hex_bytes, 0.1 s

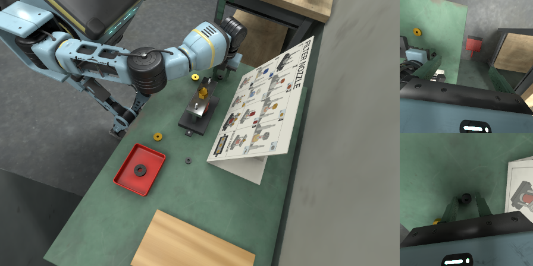R 152 637 576, 0 100 0, 92 0 -39, 40. L 145 454 743, 0 100 0, 43 0 90, 110. Base. Camera 650, 9 90 43, 99 -10 0

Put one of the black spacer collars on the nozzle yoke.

804803802800800800E24800800800800800800000800800800
